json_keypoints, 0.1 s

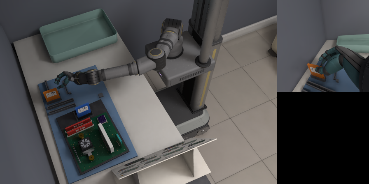R 714 35 156, 81 -2 -58, -2 -100 0, 20, tips 12 22 105, 20 56 106, 5 55 105. Base. Camera 723 1065 1398, -23 -54 -81, -91 42 -2
{"arm": {"points": [616.4, 36.7, 225.9, 714.3, 54.9, 155.9, 713.5, 14.4, 155.9], "thumb": [12.5, 22.5, 104.8], "index": [20.1, 55.8, 105.6], "middle": [5.1, 55.3, 105.0]}, "base": [0.0, 0.0, 0.000]}

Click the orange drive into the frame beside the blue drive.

{"arm": {"points": [632.0, 16.2, 210.6, 731.4, 34.0, 142.6, 730.4, -6.4, 142.6], "thumb": [12.8, 22.4, 104.4], "index": [20.1, 55.9, 105.6], "middle": [5.1, 55.4, 104.9]}, "base": [0.0, 0.1, 0.000]}
